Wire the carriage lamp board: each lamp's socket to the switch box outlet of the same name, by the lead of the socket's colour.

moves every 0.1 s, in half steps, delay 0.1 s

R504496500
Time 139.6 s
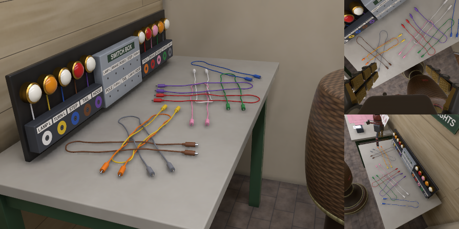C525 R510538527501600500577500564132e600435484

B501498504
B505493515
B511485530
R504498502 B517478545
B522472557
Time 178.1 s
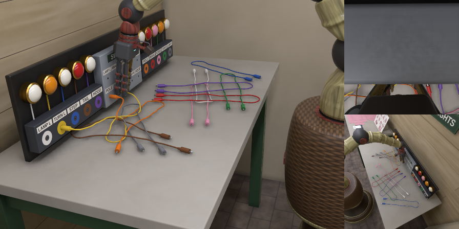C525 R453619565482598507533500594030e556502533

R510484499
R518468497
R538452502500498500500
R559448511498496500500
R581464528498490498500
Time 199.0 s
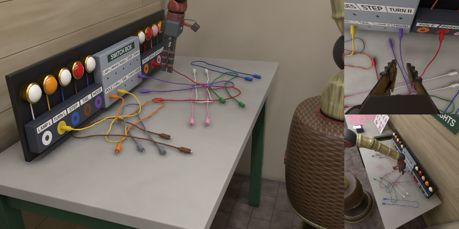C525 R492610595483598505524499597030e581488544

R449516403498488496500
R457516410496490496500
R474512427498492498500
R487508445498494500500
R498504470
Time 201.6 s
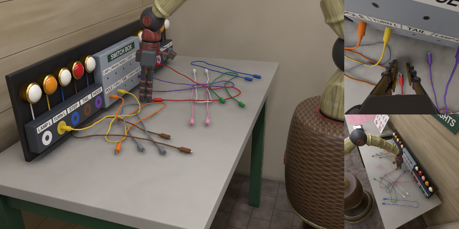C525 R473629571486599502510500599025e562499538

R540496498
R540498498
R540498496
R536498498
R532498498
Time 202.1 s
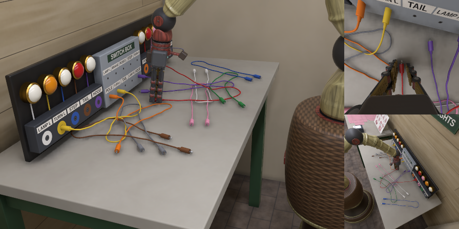C525 R482629569486599501510500599025e568495537

R522498499
hold
hold
hold
hold
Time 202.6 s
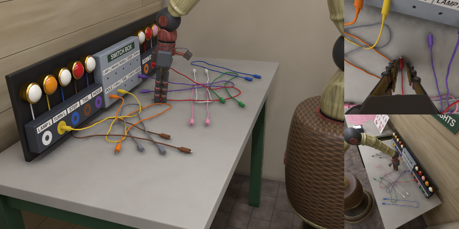C525 R486629569486599501510500599025e570494536

hold
R502498500500498500482
R500500500
R500500500500500500500
hold
hold
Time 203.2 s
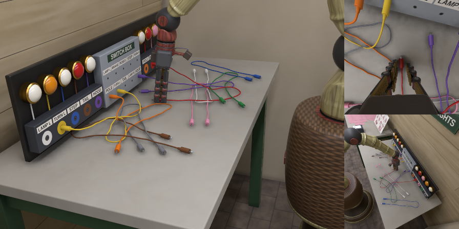C525 R486629569487599501510500600024e570494536

hold
hold
hold
R502484502
R500466500
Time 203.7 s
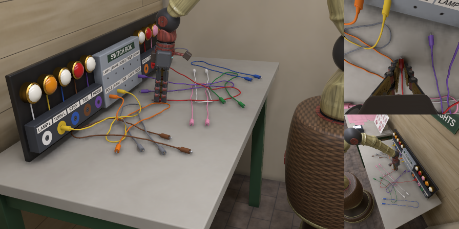C525 R485630569486599501510500600013e570494536

R492442498500504500500
R482428493500508500500
R461418488500514500500
R443416483500518500500
R431418480500522500500
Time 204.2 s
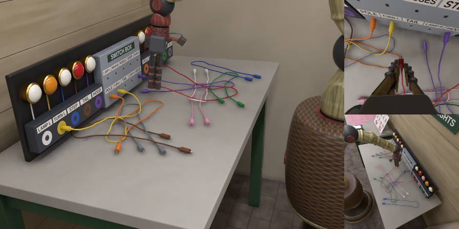C525 R480614567486599503517500599012e573490533

R427422480500524500500
R427436482500522502500
R431458486500520502500
R448492495498512502500
R468516504500506502500
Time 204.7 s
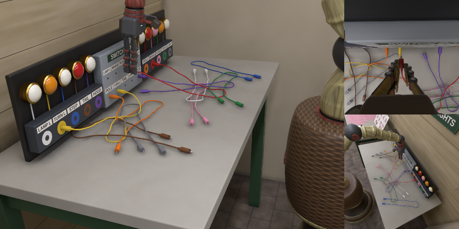C525 R461599563488599505535499594012e565492531

R488518507500502502500
R498506504
hold
hold
hold
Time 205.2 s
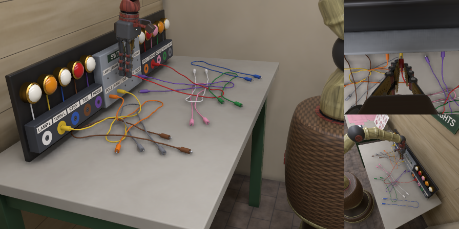C525 R458602564487599505537500593012e561495531

hold
hold
R498496504
R492494506498500500500
R490496505
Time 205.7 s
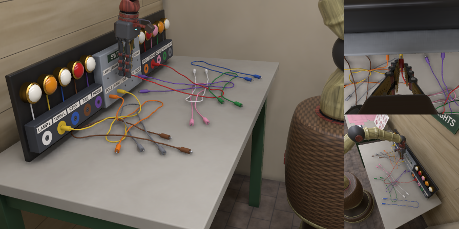C525 R457602564487599505537500593012e561496532

R492496506
R494496504
R494494504
R492494506
R490494505
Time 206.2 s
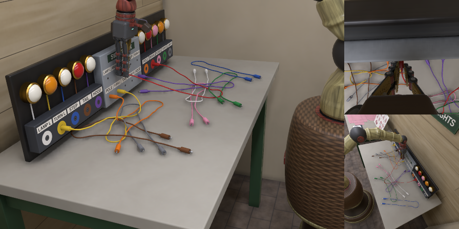C525 R455602565488599504537500593012e558498533

R486492507502500504500
R486492507
R485490509502500506500
R481488509
R481486509504500508500
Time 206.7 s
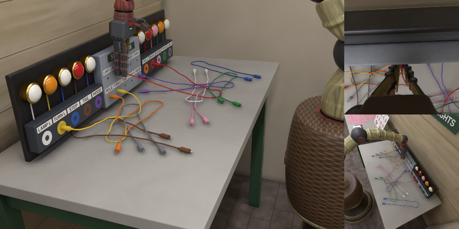C525 R453602565488599504536500593012e557499533

R481486509504500508500
hold
R481488509
R485490509
R488492507502500506500
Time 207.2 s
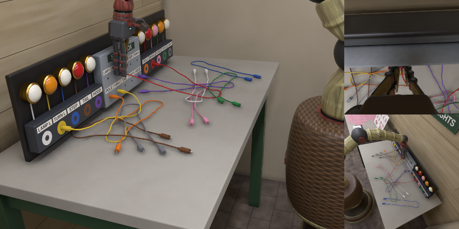C525 R453602566488599504536500593012e556500533

R492494506
R496496504502500504500
R502498502
R504498500
R506498500500502502500
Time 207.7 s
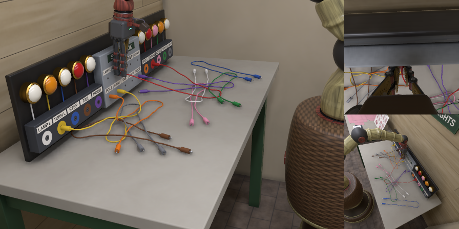C525 R453602566488599505536500593012e556499533

hold
R504498500500500500500
hold
R504498500500500500517
R502498502
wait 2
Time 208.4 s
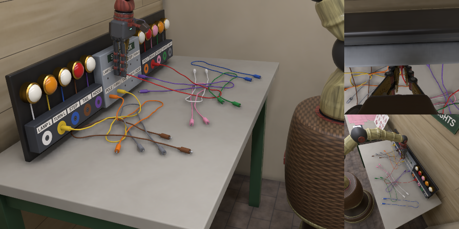C525 R453602566487599505537500593012e557498533

hold
hold
hold
hold
hold
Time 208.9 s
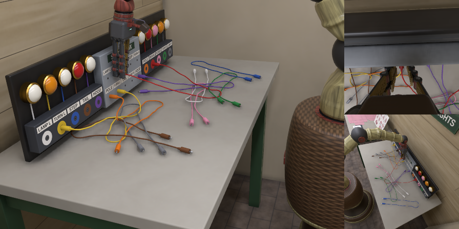C525 R453602566487599505537500593030e557499533

hold
R508482498
R520466497
R544452502500496498500
R567454516502490496500
R578478544504482492500
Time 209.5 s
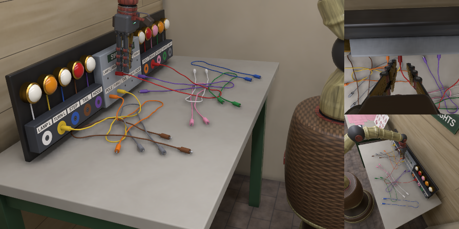C525 R458596566488599505535500594030e561495532

R574506572505476488500
R543532592505476486500
R509546597505478488500
R498562576505482490500
R505572550504486494500
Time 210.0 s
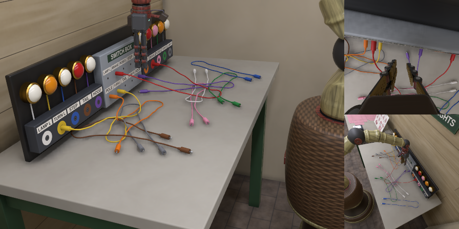C525 R469601585496600507516494599030e564495539

R512564529504492498500
R513548517504496498500
R508528508
R504512504502498500500
hold
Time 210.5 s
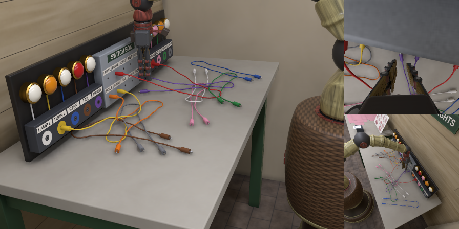C525 R471615591498600509510492599030e560501544

hold
hold
hold
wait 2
R502498498
hold
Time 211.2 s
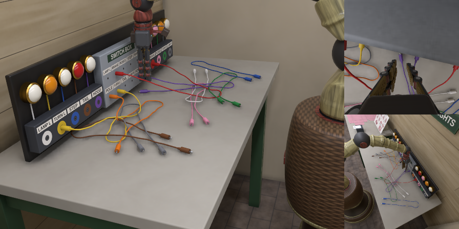C525 R471615591498600509510491599030e560501544

hold
R502496500
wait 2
R502512502500492500500
R500530506500486500500
R500550508500482500500
R500556508500484500500
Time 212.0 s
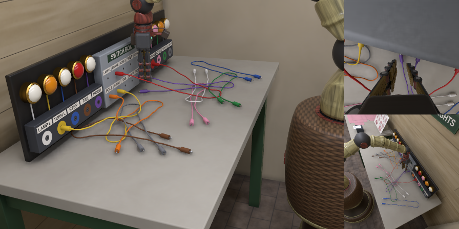C525 R471618591498600509505491600030e559503545

R502552504500490500500
R502536502
R502516500500498502500
hold
hold
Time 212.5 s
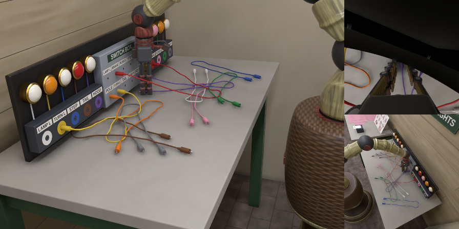C525 R471630592497600508497492600029e556507547

R502500500500500500478
hold
hold
hold
hold
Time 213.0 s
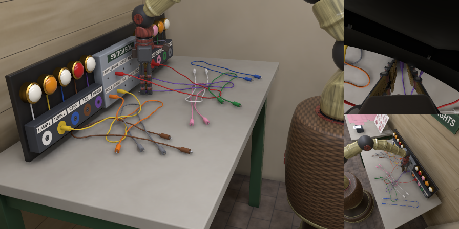C525 R471630592497600508496492600029e555508547

hold
hold
R504498500
hold
hold
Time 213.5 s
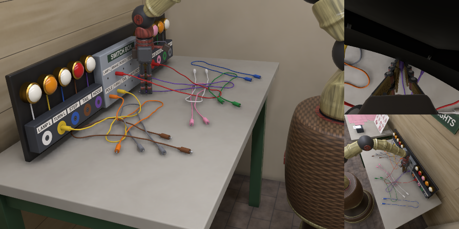C525 R471630592496600508496492600013e555508547

hold
hold
R502478500
R502458500
R502434500
R504426500
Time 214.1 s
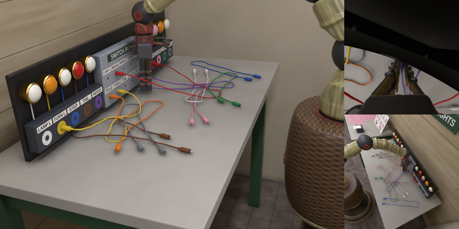C525 R471625592497600508496492600012e557506546

R502420500
R502422498
R509422486500502500500
R518424467500504502500
R536442434498510504500
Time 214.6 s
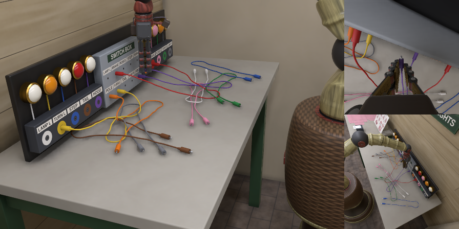C525 R472606591496600508497491600012e562498543

R549466402496514504500
R546484382496516506500
R531490373496518508500
R503496372494520508500
R477500377494522508500
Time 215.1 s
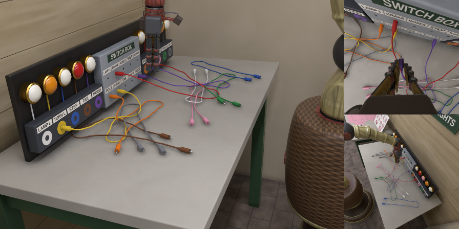C525 R481599564491599508511493599012e576486530

R446500387493522510500
R423502398495522510500
R402504417495520510500
R393510436495518510500
R400524457497514510500
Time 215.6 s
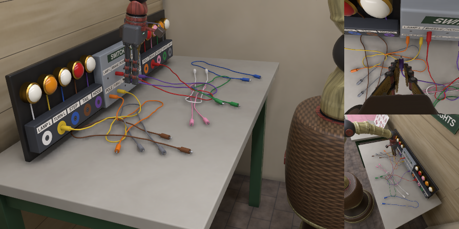C525 R462601538486599507530497595012e570488520

R421540474498510508500
R449552487498506506500
R472556501
R486554507500500504500
R492544508
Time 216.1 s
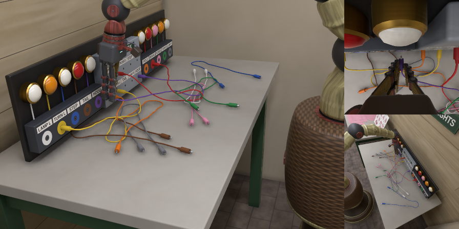C525 R446613533483598507536500593012e555499518

R496526504
R500510502
hold
hold
hold
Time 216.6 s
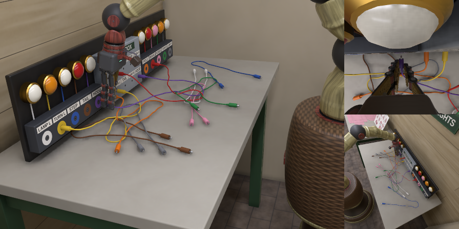C525 R445619533482598507536500593012e552503519

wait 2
R498496504
R494494506500500498500
R492494506
R492494506
R494496506
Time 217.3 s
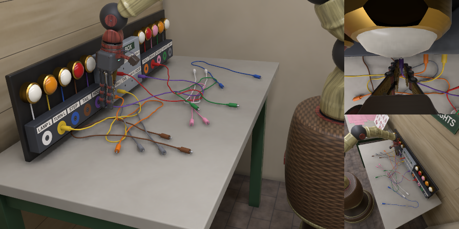C525 R444618534483598507536500593012e550504519

R494494504
R492490506500500504500
R490486505502500506500
R488486505504500508500
R486484507503500512500
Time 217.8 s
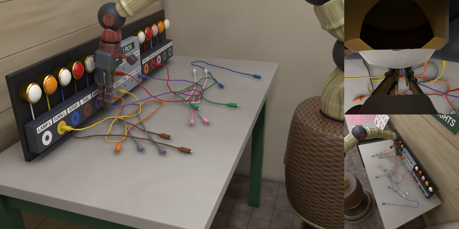C525 R443618535483598507536500593012e550505520

R484482507503500512500
R481480509
R477478511
R475476511503500510500
R475480511
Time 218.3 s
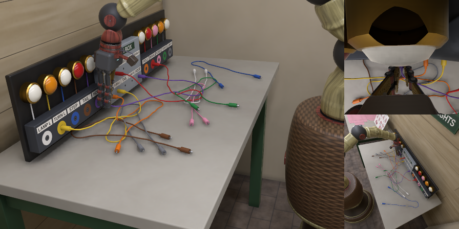C525 R442618535481598508536499593013e550505519

R484488507
R486490507
R490492505500502506500
R494494504500502504500
R498496504
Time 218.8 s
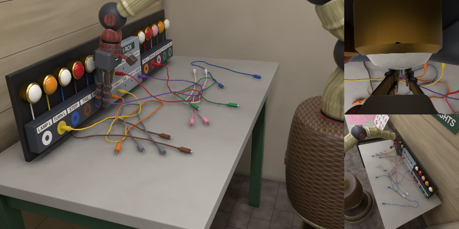C525 R441617535479597508536500593013e550505520

R502498502
R506500500500500502500
R506500500500500500500
hold
hold
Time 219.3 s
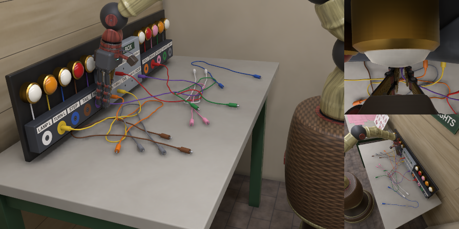C525 R441617535478597508536500593013e551504519

R504500500500500498517
R502500502
hold
hold
hold
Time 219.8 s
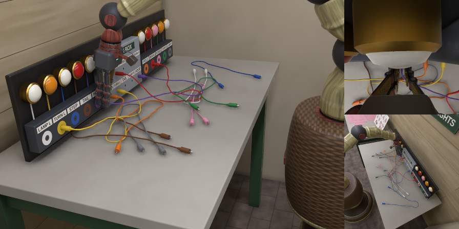C525 R441617535479597509536500593013e551504519

hold
hold
hold
hold
hold
R508478498
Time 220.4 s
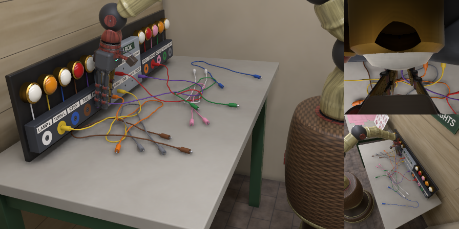C525 R441618535479597509536499593030e550504519

R514456497
R525430489500496502500
R537422482500488500500
R550438467500464500500
R561468453500440498500
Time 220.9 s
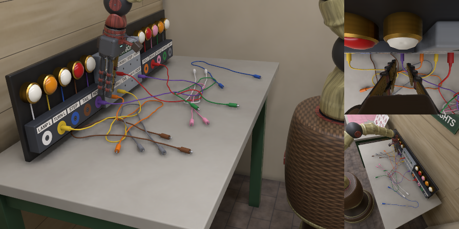C525 R446605532478597507530500595030e557497518

R565496443500424496500
R563506441500420496500
R563510443500418496500
R561508445500418496500
R559508445500418496500
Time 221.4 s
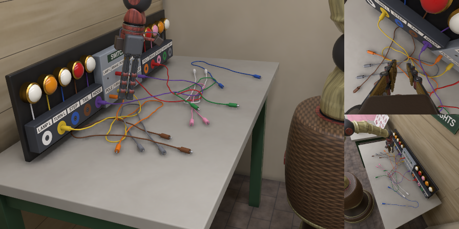C525 R462605518480598493464499593030e569489516

R557508445500418496500
R557510445502420496500
R555508447502420498500
R557508447502420498500
R555506449502418498500
